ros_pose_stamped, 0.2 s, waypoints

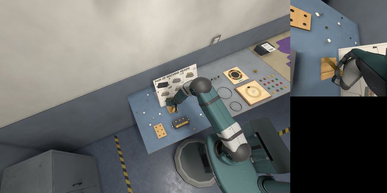R 241 -444 82, -40 -1 -92, 77 -54 -34, 4, tips 18 33 107, 19 59 108, 6 44 63. Base. Camera 409 46 1205, 6 -50 -87, -98 12 -13
pose: {position: {x: 0.2413, y: -0.4443, z: 0.0825}, orientation: {x: -0.858, y: -0.470, z: 0.182, w: 0.096}}
gripper: {position: 0.0036}
thumb: {thumb_x: 0.0184, thumb_y: 0.0330, thumb_z: 0.1065}
index: {index_x: 0.0188, index_y: 0.0588, index_z: 0.1081}
middle: {middle_x: 0.0063, middle_y: 0.0444, middle_z: 0.0628}
base: {forward: 0.0000, left: 0.0000, turn_left: 0.000}

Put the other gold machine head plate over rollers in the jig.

pose: {position: {x: 0.2349, y: -0.4134, z: 0.0825}, orientation: {x: -0.661, y: -0.687, z: 0.248, w: 0.171}}
gripper: {position: 0.0004}
thumb: {thumb_x: 0.0183, thumb_y: 0.0371, thumb_z: 0.1048}
index: {index_x: 0.0193, index_y: 0.0554, index_z: 0.1059}
middle: {middle_x: 0.0063, middle_y: 0.0444, middle_z: 0.0627}
base: {forward: -0.0003, left: 0.0000, turn_left: 0.001}
